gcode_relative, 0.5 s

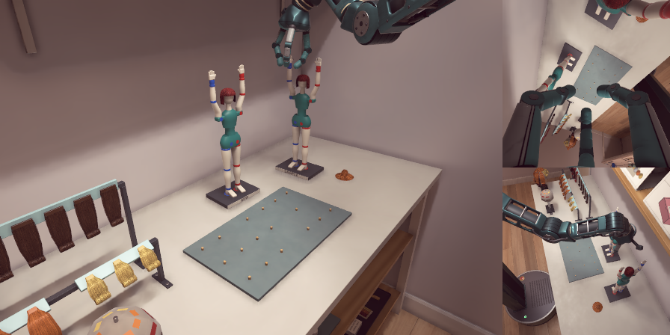R 635 -193 423, 1 25 -97, -100 3 0, 38, tips 0 -28 152, 24 14 152, -24 14 152. Base. Camera -10 674 596, 61 -66 -44, -74 -67 -2

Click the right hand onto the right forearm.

G91 G1 X-2.6 Y-5.7 Z-1.1 A-0.2 B1.0 C-0.6 S38.9
